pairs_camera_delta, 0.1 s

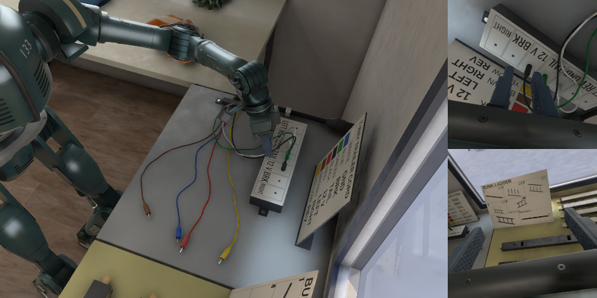R -445 196 444, 91 37 18, -22 80 -56, 110. L 113 -4 1030, 25 75 61, 4 -64 77, 25. Base. Camera 919, 4 -64 -77

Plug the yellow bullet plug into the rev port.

R: position x=+0 y=+0 z=+0 | L: position x=-16 y=+9 z=-19 rotation rx=-3.9 ry=-14.5 rz=+0.1 | base forward=+0 left=+0 turn_left=+0.0
